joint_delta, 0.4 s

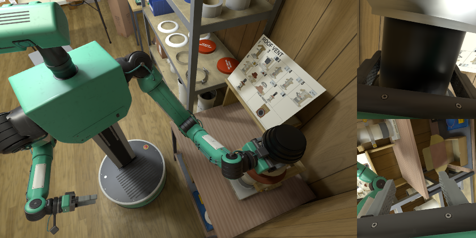R joints -35 3 26 134 80 -88 16, 287 -219 922, 38 81 -44, -22 -38 -90, 68. L joints 36 14 -13 94 -58 -93 -126, 688 452 1160, 33 93 -15, -94 34 0, 99. Torso joints 735. Base. Camera 665 -17 1813, -43 35 -83, 65 76 -1

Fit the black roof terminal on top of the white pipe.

R500500500500500500499500 L474499497487493512537490 B500500500
